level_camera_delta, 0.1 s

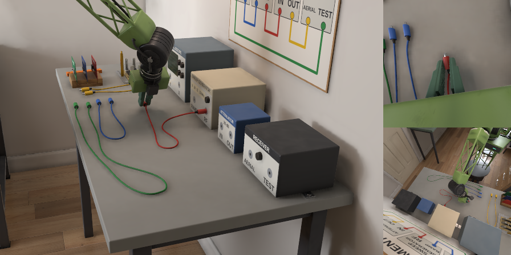R -141 526 1371, -20 87 46, 91 -1 41, 12. Base. Camera 1344, 1 40 92, 100 -2 0

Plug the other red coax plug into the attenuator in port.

R506472493500514501488 B500500500
